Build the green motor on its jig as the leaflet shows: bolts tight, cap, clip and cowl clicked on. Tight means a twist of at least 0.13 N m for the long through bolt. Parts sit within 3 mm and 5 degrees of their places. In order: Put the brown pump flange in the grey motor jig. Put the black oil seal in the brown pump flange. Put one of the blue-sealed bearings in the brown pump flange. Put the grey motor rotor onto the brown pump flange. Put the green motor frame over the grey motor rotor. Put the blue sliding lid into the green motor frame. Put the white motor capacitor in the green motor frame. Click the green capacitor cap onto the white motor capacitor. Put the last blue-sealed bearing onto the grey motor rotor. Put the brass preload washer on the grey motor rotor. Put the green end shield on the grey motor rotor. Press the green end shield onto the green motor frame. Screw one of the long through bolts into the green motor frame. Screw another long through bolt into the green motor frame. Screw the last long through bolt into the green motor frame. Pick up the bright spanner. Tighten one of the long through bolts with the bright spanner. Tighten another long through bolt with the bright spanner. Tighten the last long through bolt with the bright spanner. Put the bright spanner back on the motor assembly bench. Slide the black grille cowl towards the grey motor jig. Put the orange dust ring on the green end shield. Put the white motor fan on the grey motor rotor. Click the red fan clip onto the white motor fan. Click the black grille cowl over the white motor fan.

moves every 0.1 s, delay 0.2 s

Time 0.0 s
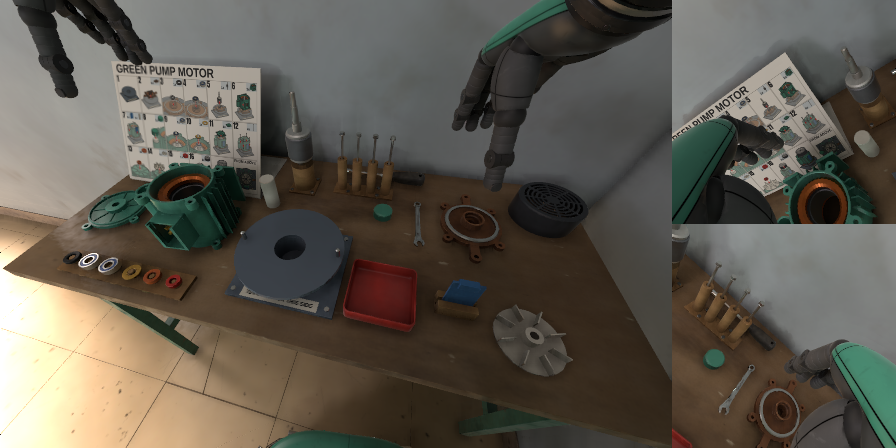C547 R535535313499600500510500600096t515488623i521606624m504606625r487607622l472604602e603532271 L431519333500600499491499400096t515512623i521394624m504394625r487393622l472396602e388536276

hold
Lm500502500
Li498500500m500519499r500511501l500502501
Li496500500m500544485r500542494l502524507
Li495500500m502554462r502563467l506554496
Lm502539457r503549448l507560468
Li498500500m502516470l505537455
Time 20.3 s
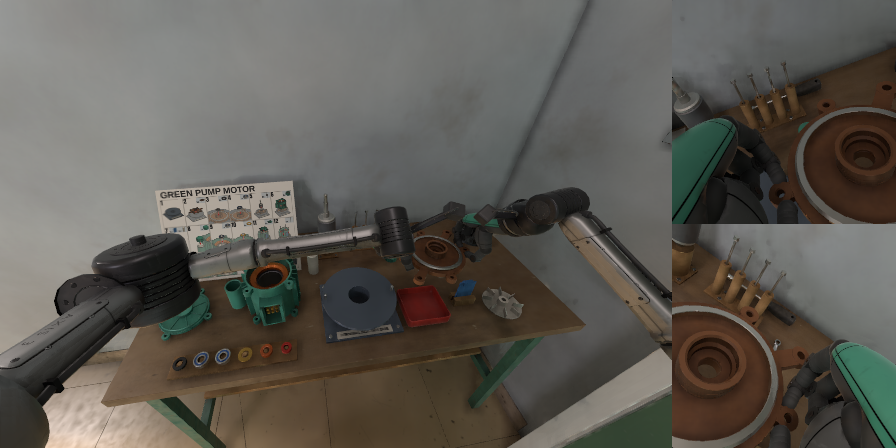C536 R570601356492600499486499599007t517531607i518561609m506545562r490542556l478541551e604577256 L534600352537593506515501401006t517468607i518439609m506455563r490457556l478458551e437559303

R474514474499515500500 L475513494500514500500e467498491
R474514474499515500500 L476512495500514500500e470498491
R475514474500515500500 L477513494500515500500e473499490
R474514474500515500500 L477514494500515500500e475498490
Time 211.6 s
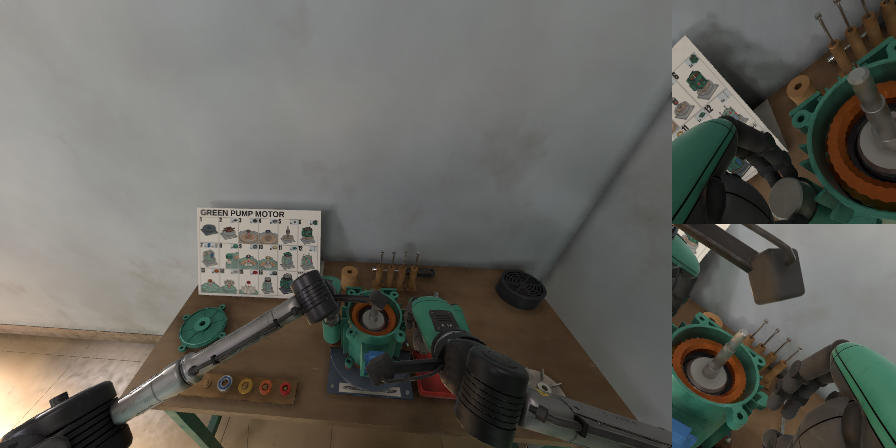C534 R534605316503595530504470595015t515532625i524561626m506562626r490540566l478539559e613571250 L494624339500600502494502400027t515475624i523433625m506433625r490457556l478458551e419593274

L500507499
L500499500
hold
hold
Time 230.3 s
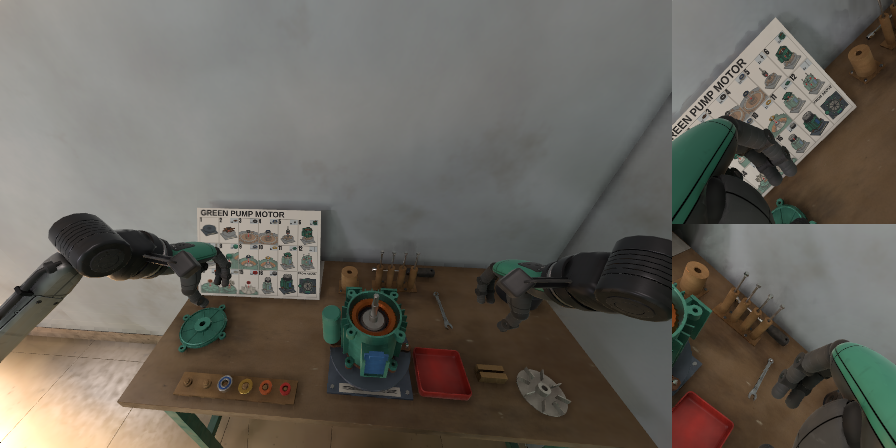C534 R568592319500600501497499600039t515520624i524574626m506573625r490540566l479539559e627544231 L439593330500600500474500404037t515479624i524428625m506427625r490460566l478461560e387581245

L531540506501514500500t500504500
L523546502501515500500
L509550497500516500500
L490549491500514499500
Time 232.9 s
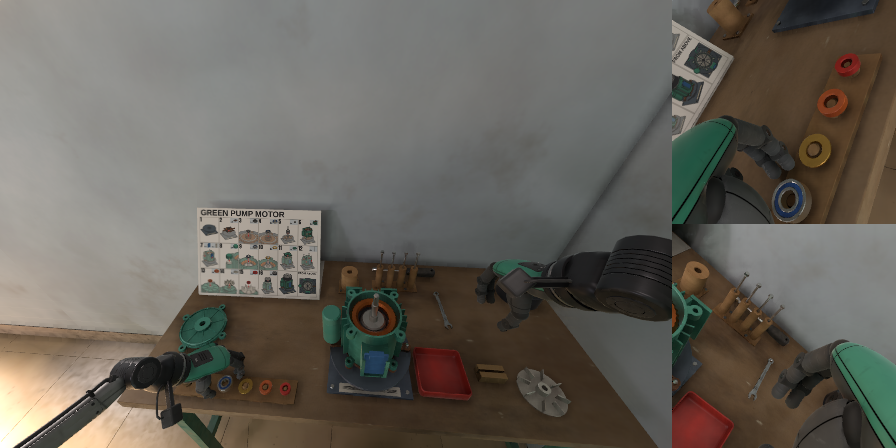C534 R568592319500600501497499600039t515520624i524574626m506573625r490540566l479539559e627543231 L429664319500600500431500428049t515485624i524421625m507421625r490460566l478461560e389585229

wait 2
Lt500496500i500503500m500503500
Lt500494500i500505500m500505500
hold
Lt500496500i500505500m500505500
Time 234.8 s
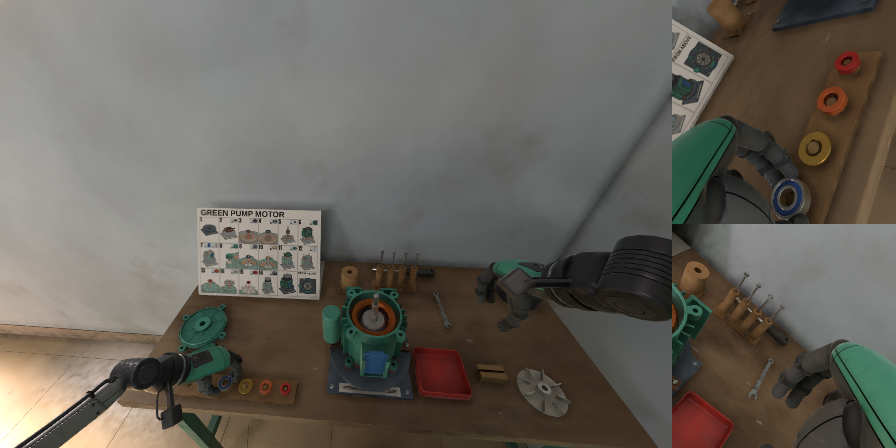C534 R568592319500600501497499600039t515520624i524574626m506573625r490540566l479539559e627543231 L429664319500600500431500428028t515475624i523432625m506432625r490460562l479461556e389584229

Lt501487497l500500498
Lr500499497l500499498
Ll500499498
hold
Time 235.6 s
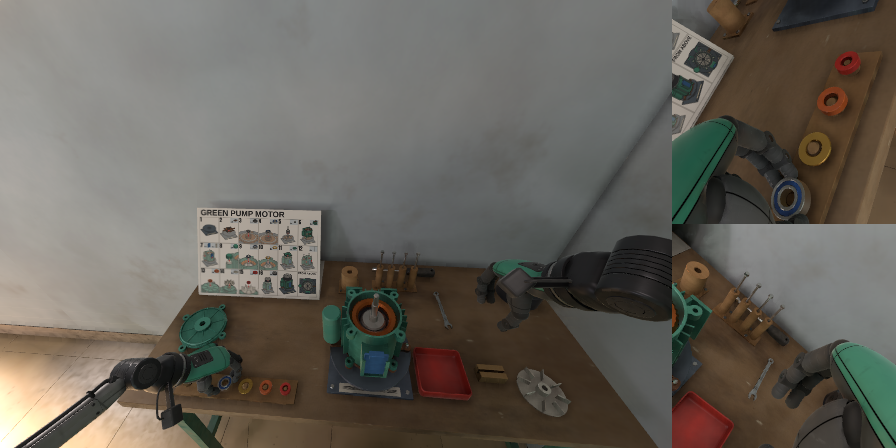C534 R568592319500600501497499600039t515520624i524574626m506573625r490540566l479539559e627543231 L429663318500600500431500428028t515475624i523432625m506432625r490459557l478459551e389584229

L528464505500494500500
L537461508500491500500
L541460509500491500500t501485497i500506499r499499500
L543460508500490500500t501483496i500507499m500508498
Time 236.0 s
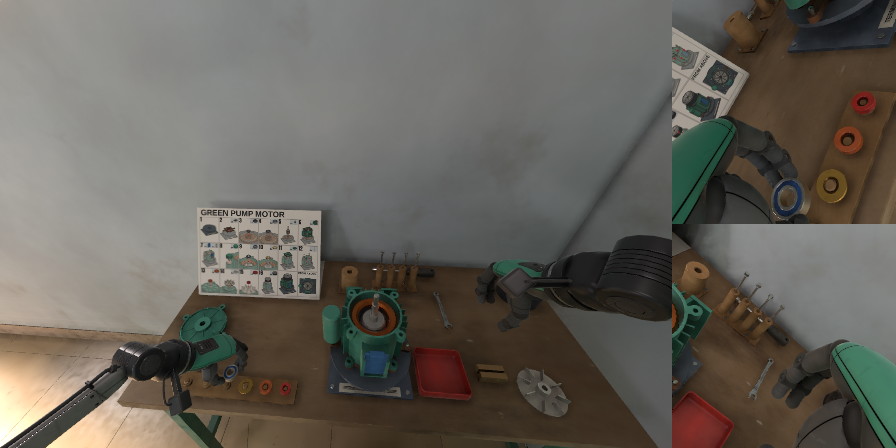C534 R568592319500600501497499600039t515520624i524574626m506573625r490540566l479539559e627544231 L439649321500600500436500423028t515475624i523432625m506432625r490458556l478459551e389584228

L542460508500490500500e523523513
L542460508500491500500i499508498m499509497e526524519
L542460509500491499500
L542461509500491499500
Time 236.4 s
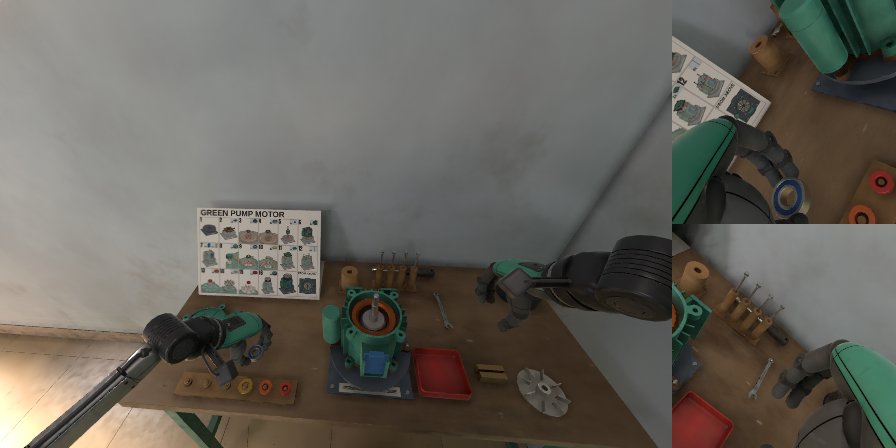C534 R568592319500600501497499600039t515520624i524574626m506573625r490540566l479539559e627544231 L453635324500600500446500416028t515475624i524432625m507431626r490457556l478459551e395590232

L543461508499491500500
L543461508499491500500
L543460508500491500500
L542461508500491500500
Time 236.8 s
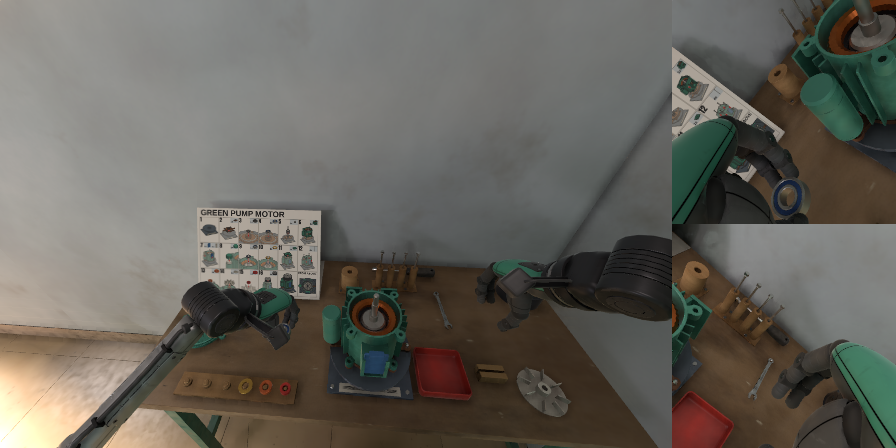C534 R568592319501600501497499600039t515520624i524574626m506573625r490540566l479539559e627544231 L473618328500600500459500409027t515475624i524433625m506432625r490457556l478459551e410600248

L542461508500491500500
L542461508500491500500
L543460508500491499500
L543460508500491499500e540481546
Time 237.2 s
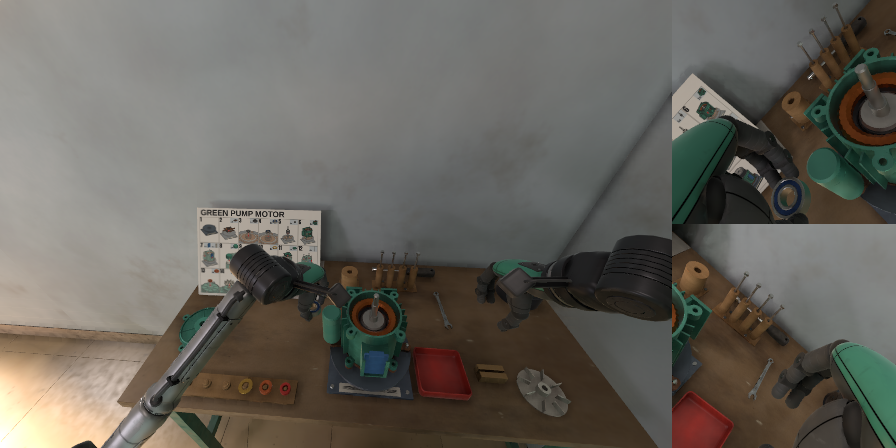C534 R568592319501600501497499600039t515520624i524574626m506573625r490540566l479539559e627544231 L488604331500600500469500405027t515475624i524433625m506432625r490457556l478459551e423602260

L543461508500491500500e530469551
L543462508500491500500e525460552
L542467508500491500500e525458545
L536490507500492500500e516468530
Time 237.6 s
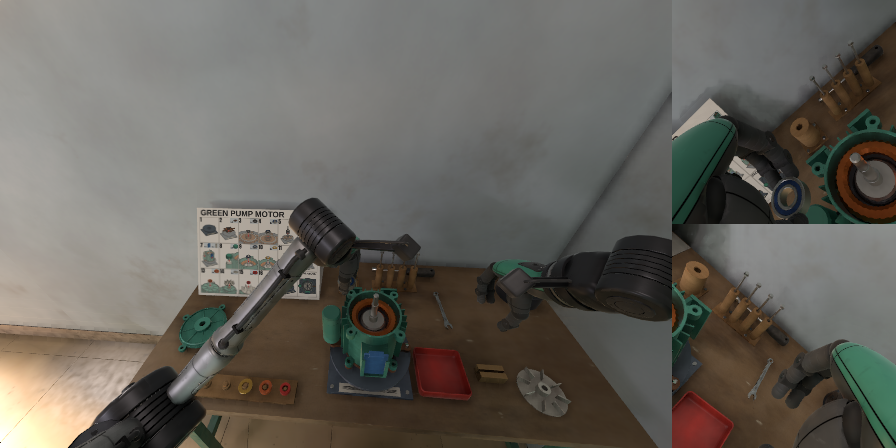C534 R568592319501600501497499600039t515520624i524574626m506573625r490540566l479539559e627544231 L507587335500600500484500401027t515475624i524433625m506432625r490457556l478459551e442591285

L529516505500494500500e504482516
L516534503500497499500e490493506
L505538501e481498502
L499533501e482502498
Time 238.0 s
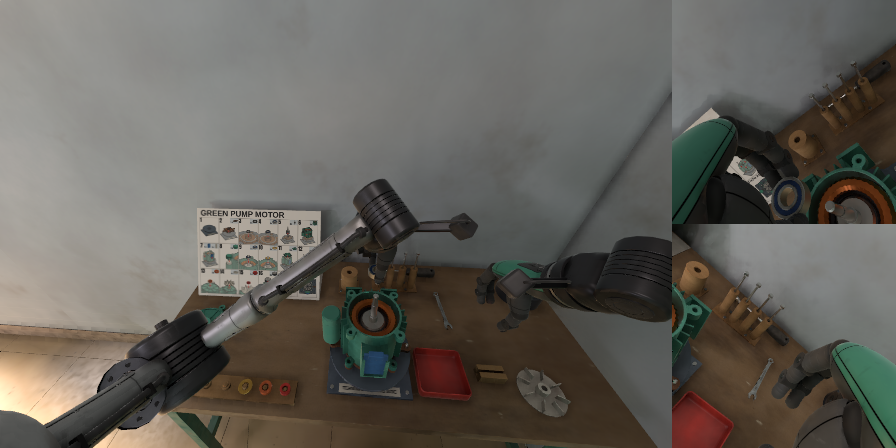C534 R568592319500600500497500600039t515520624i524574626m506573625r490540566l479539559e626544231 L519590338499600500493500400027t515475624i524433625m506432625r490457556l478459551e445581293

L499526500e489505496
L500515500
hold
hold
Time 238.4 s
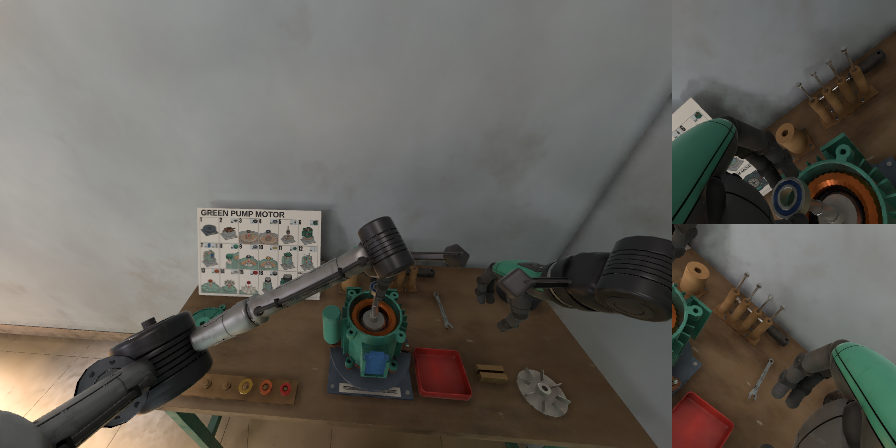C534 R568592319500600501497500600039t515520624i524574626m506573625r490540566l479539559e627544231 L519600338500600500493500400027t515475624i524433625m506432625r490457556l478459551e440582292

hold
hold
L499501499
L500503499
L500505500
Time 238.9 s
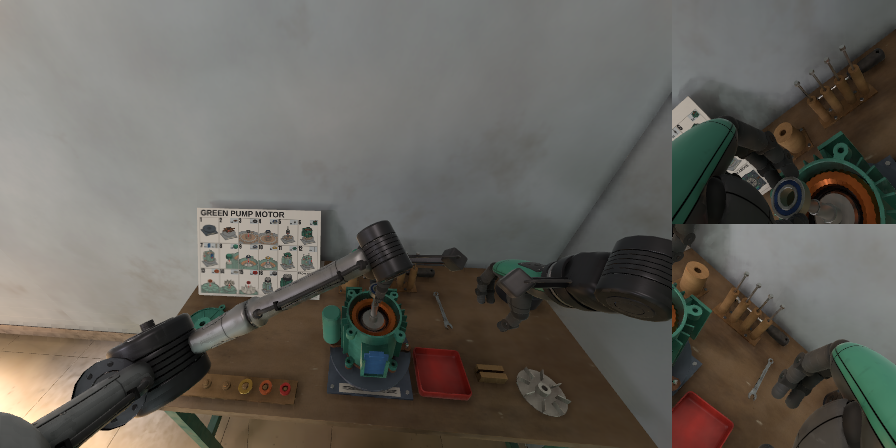C534 R568592319500600501497499600039t515520624i524574626m506573625r490540566l479539559e627544231 L519601338500600500493500400027t515475624i524433625m506432625r490457556l478459551e440582292

L500505500
L499506500
L500506500
L500506500
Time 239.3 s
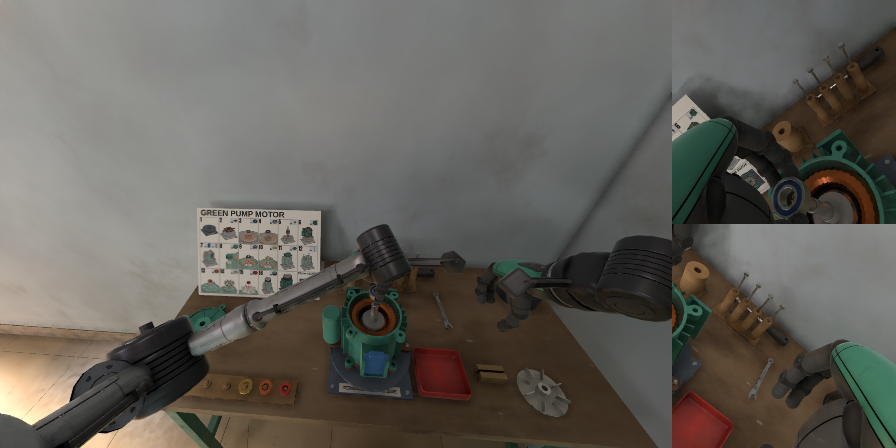C534 R568592319500600501497499600039t515520624i524574626m506573625r490540566l479539559e627544231 L519603338500600500493500400027t515475624i524433625m506432625r490457556l478459551e439583291

L500505500
L499506500
L499506500
L500506500
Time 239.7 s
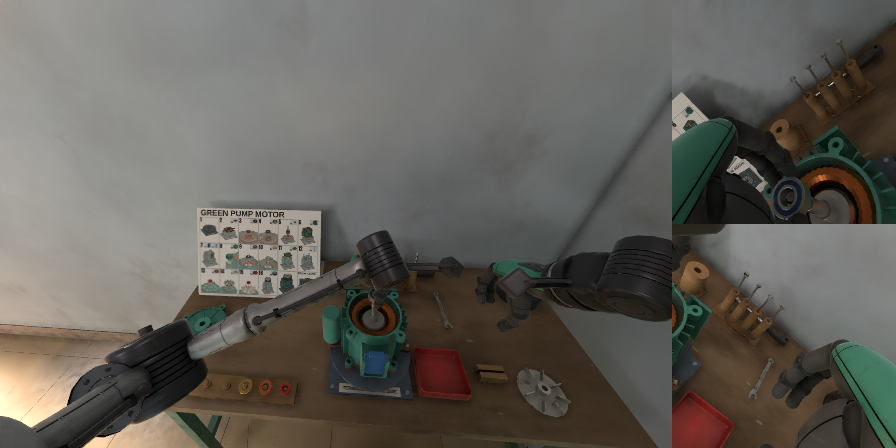C534 R568592319500600501497499600039t515520624i524574626m506573625r490540566l479539559e627544231 L519605338500600500493500400027t515475624i524433625m506432625r490457556l478459551e439584291

L500505500
L500505500
L499504500500499501500
hold
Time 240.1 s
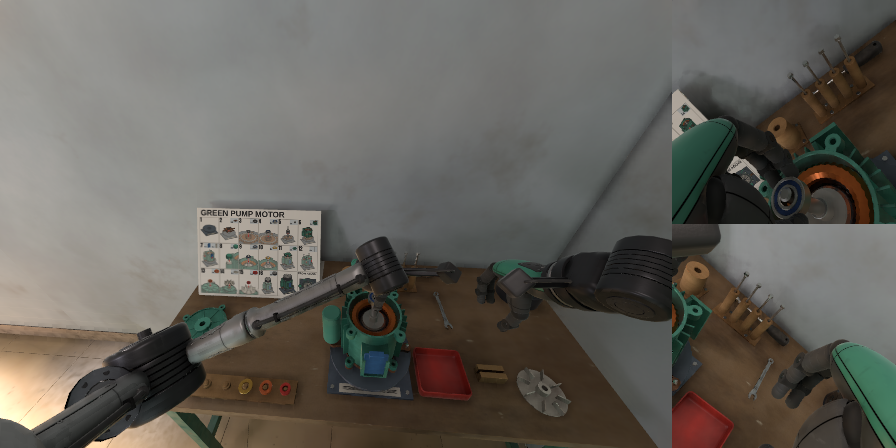C534 R568592319500600501497499600039t515520624i524574626m506573625r490540566l479539559e627544231 L519608338500600500493500400027t515475624i524433625m506432625r490457556l478459551e439585290

L500500500500500500500
hold
hold
L500500499i498509498m501509497
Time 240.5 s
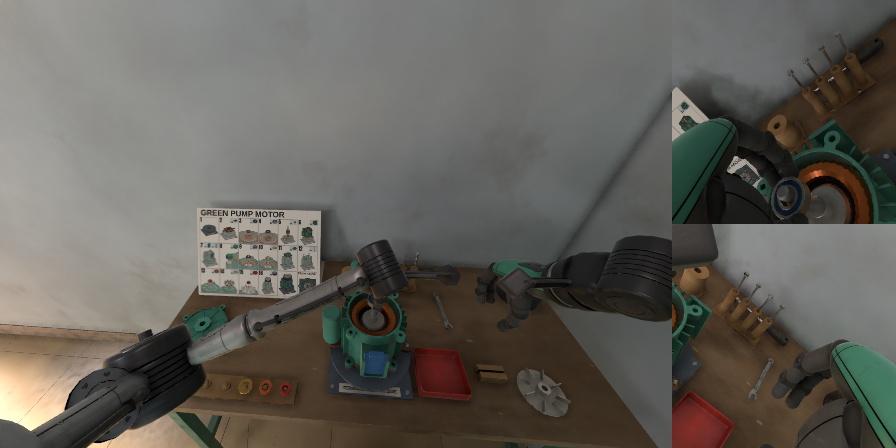C534 R568592319500600501497499600039t515520624i524574626m506573625r490540566l479539559e627544231 L519609338500600500493500400027t515475624i524433625m506432625r490457556l478459551e439585290

L500502500
L500505500
L500506500
L501506500
L501506500
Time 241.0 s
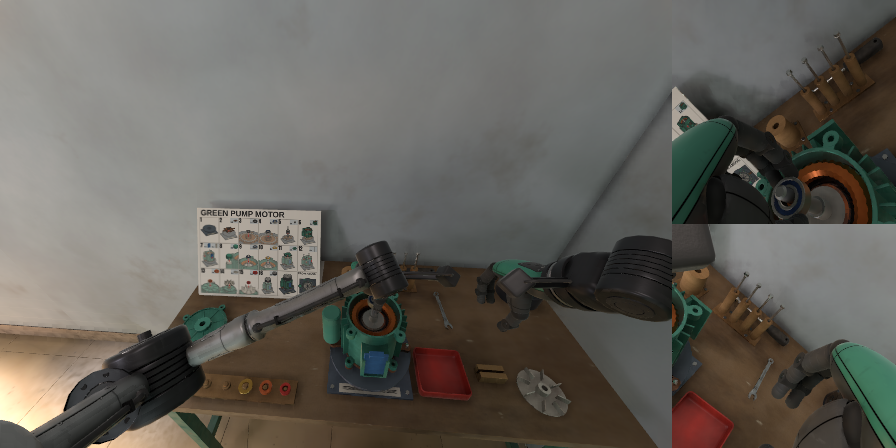C534 R568592319500600501497499600039t515520624i524574626m506573625r490540566l479539559e627544231 L519610338500600500493500400028t515475624i524433625m507432625r490457556l478459551e439585289

L501506500
L500506500
L500505500
L500505500
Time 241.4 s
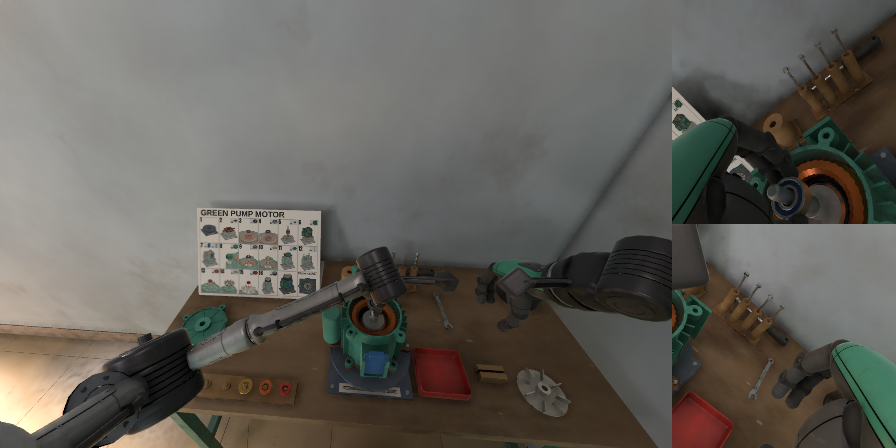C534 R568592319500600501497499600039t515520624i524574626m506573625r490540566l479539559e627544231 L519612338500600500493500400028t515475624i524433625m507432625r490457556l478459551e439586289

L500506500
L500506500
L500506500
L500506500
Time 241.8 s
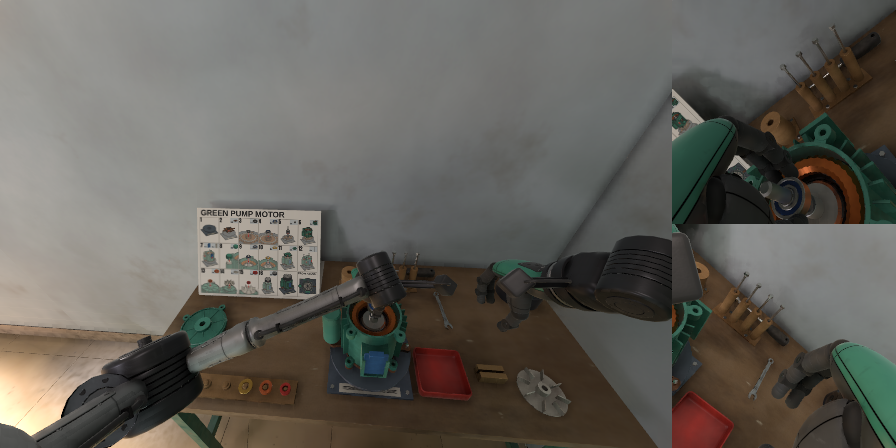C534 R568592319500600501497499600039t515520624i524574626m506573625r490540566l479539559e627544231 L519615338500600500493500400028t515475624i524433625m507432625r490457556l478459551e438587288

L500506500
L500505500
L500505500
L500506500
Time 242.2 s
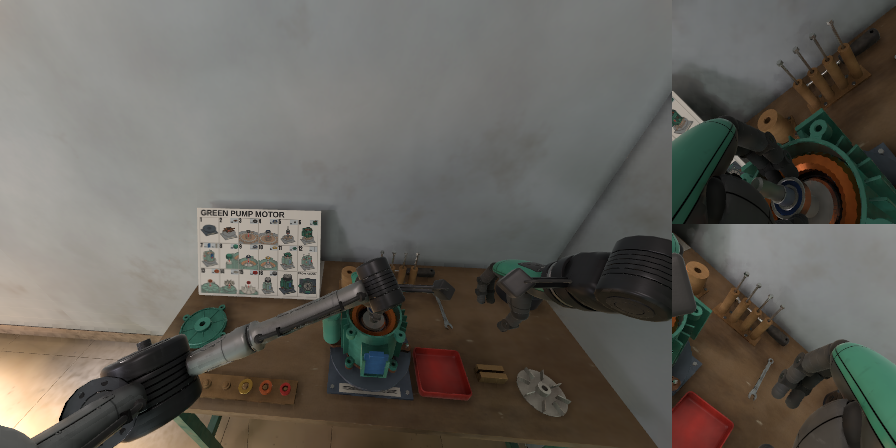C534 R568592319500600501497499600039t515520624i524574626m506573625r490540566l479539559e627544231 L519617338500600500493500400028t515475624i524433625m507432625r490457556l478459551e438588287

L500506500t503484496m499508497
L500506500
L500506500
L500506499
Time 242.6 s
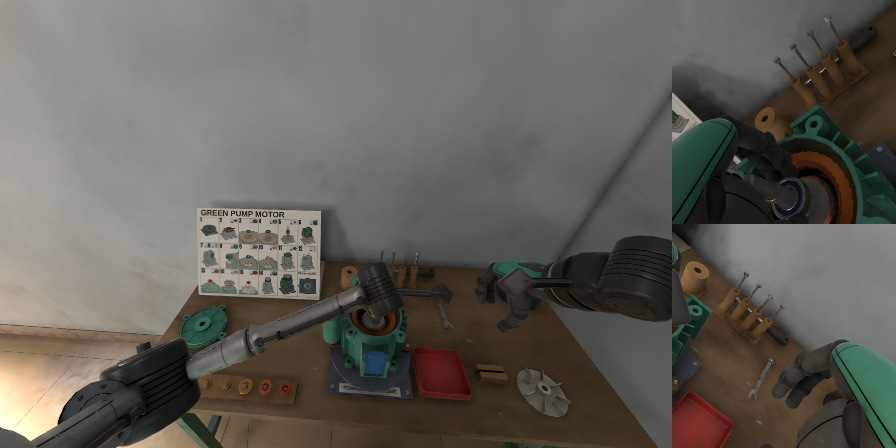C534 R568592319500600501497499600039t515520624i524574626m506573625r490540566l479539559e627544231 L519620338500600500493500400028t516475624i524433625m506432625r490457556l478459551e438588287

L500500500
L500499500
hold
hold
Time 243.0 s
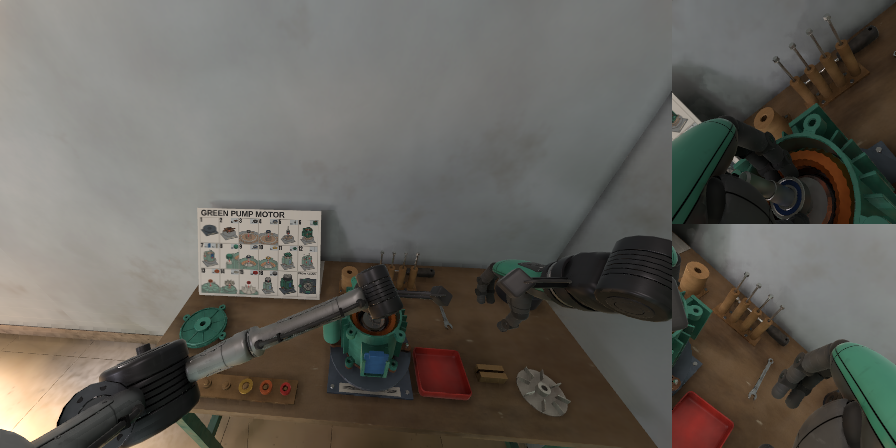C534 R568592319500600501497499600039t515520624i524574626m506573625r490540566l479539559e627544231 L519620338500600500493500400027t516475624i524433625m506432625r490457556l478459551e438588287

hold
Lt500484496m500507498
Lt500486497i499507498m500506499
Lt500494499i500503499m500503499
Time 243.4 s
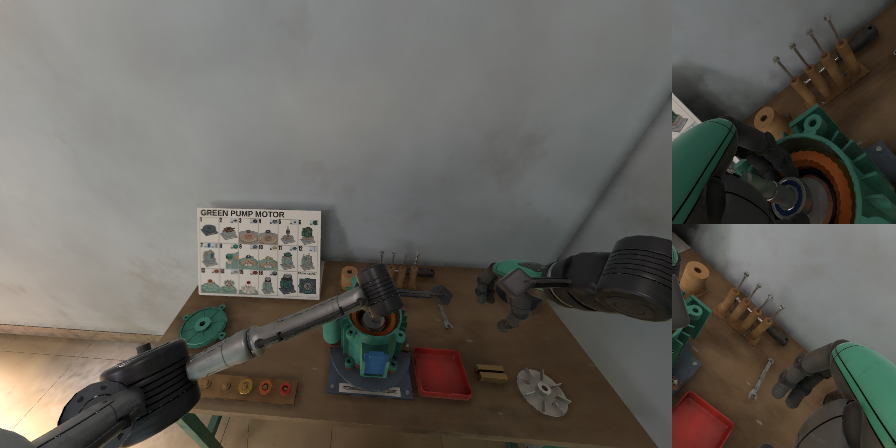C534 R568592319500600501497499600039t515520624i524574626m506573625r490540566l479539559e627544231 L519620338500600500493500400027t516475624i523433625m506432625r490457556l478459551e438588287

Lt501500500i500499500m500500499
Lt501501500m500499500
Lt501501500i500498500m500498500
Lt500502500i500498500m500498500
Lt500503500i500497500m500497500
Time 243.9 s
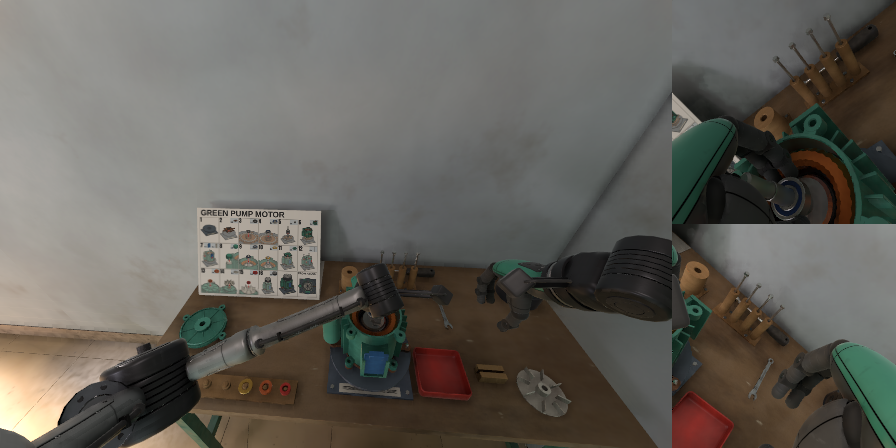C534 R568592319500600501497499600039t515520624i524574626m506573625r490540566l479539559e627544231 L519620338500600500493500400033t516478624i524430625m506430625r490457556l478459551e438588287

hold
Lt500501500i500498500r500500503l500501501
Lr500502506l501502505
Lr500501504l501501504
Lt499500500r500502505l500501503
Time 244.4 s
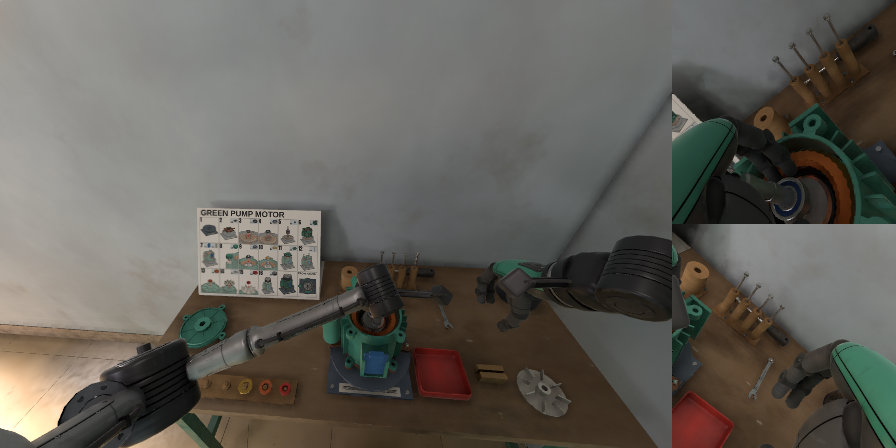C534 R568592319500600501497499600039t515520624i524574626m506573625r490540566l479539559e627544231 L519620338500600500493500400037t516480624i524427625m506428625r490458559l478460553e438588287

Ll500500502
Lm500499500r500502503
Lr500500502l501500502
Lr500500502
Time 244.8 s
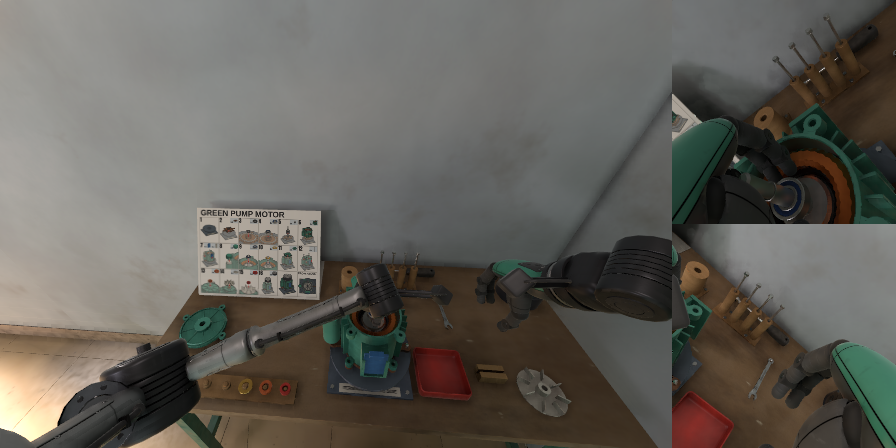C534 R568592319500600501497499600039t515520624i524574626m506573625r490540566l479539559e627544231 L519620338500600500493500400037t515480624i524427625m506427625r490460564l478460557e438588287

L500494499l500500502
L500480499l500500502
L500466499
L499460500
L499463500
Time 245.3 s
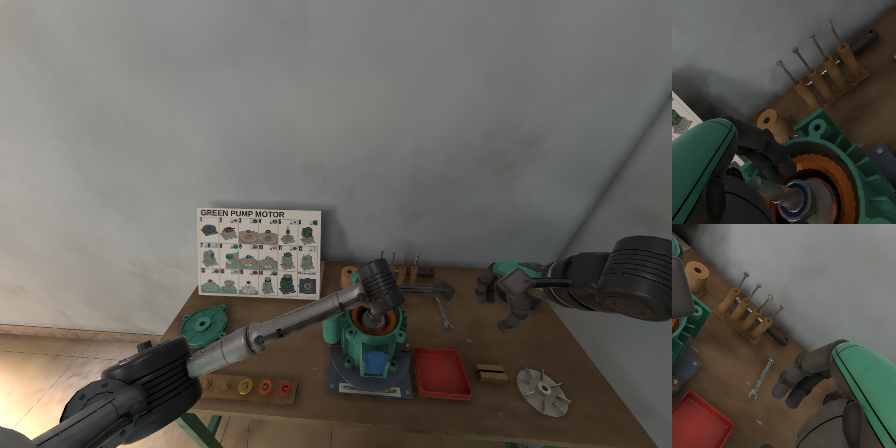C534 R568592319500600501497499600039t515520624i524574626m506573625r490540566l479539559e627544231 L519613338500600500493500400038t515480624i524427625m506427625r490460566l478461559e439587288

L500469500e504487511
L500478499e501487511
L500488500e499491508
hold
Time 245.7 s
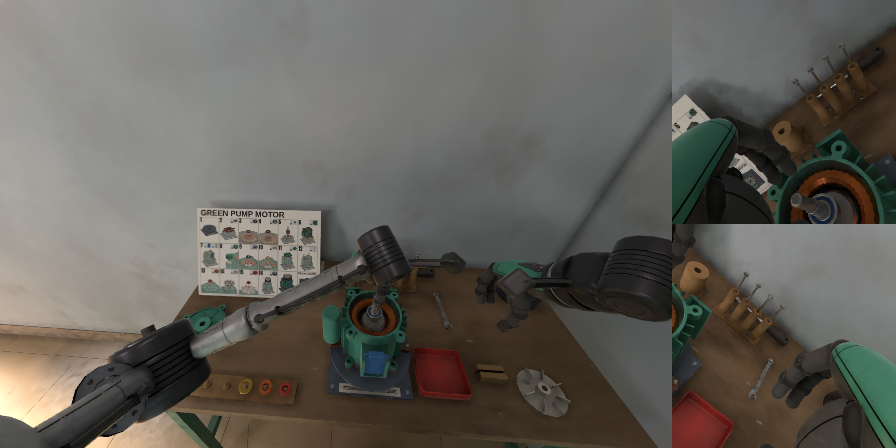C534 R568592319500600501497499600039t515520624i524574626m506573625r490540566l479539559e627544231 L519601338500600500493500400038t515480624i524427625m506427625r490460566l478461559e440582292

hold
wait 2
Lt500502501i499496501m500503499
Lt500511502i498486502m499515490
Lt500522501i495476501m499525474
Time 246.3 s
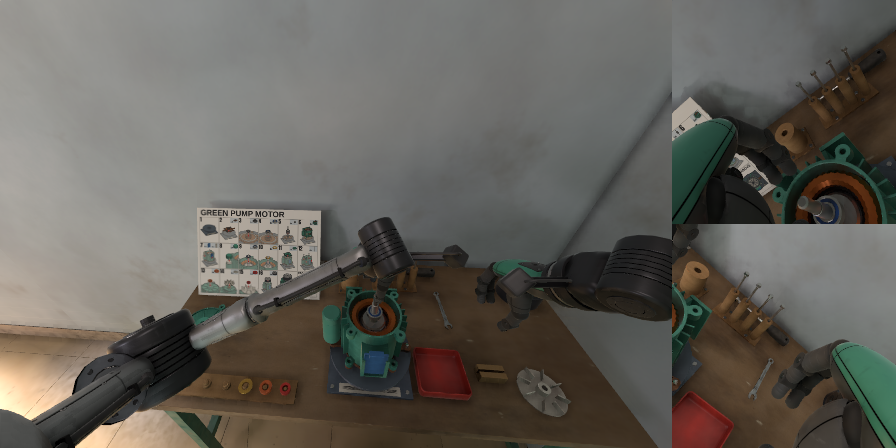C534 R568592319500600501497499600039t515520624i524574626m506573625r490540566l479539559e627543231 L519600338500600500493500400038t515480624i524427625m506427625r490460566l478461559e440581293

Lt500527498i493475498m500525460
Lt501521497i494483496m501513463
Lt500511497m501503479
Lt500504499m501500491
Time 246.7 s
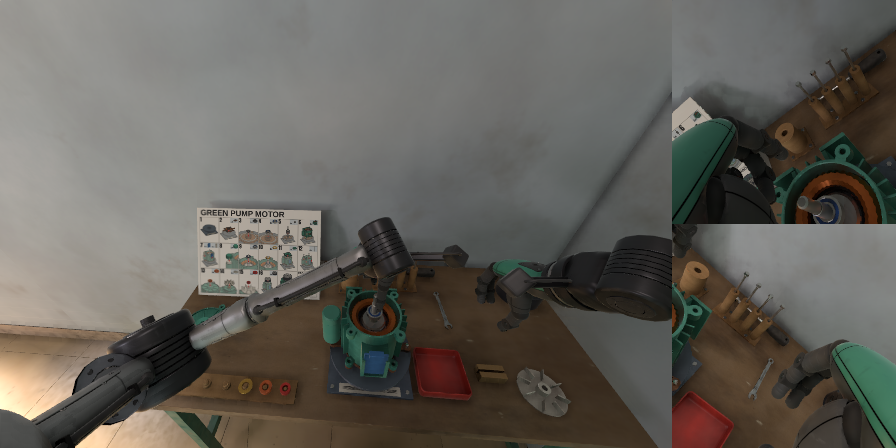C534 R568592319500600501497499600039t515520624i524574626m506573625r490540566l479539559e627543231 L519600338500600500493500400062t515505625i517400626m505456589r490460566l478461559e440581293

hold
hold
L485497503500504500500t500499500i499502500
L469493507500508500500t500493502i499507501
